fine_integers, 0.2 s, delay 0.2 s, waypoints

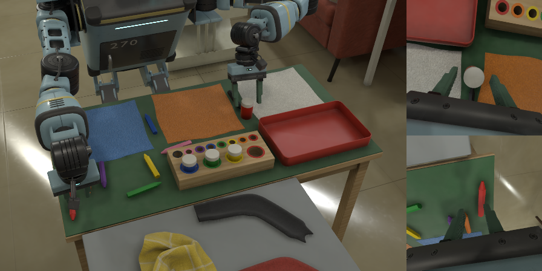R 665 -311 815, -29 -2 -96, 6 -100 0, 37. L 462 255 823, 34 -5 -94, -13 -99 1, 64. Base. Camera 1518 -305 1731, -70 27 -67, 35 94 1
66488,-31073,81451,30911,966,-4648,3681,46225,25495,82297,30562,-1893,5402,6434,0,0,0

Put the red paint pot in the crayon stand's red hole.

66396,-31108,81488,30914,964,-4648,3681,46158,25530,81764,30556,-1900,5405,6434,16,22,-1
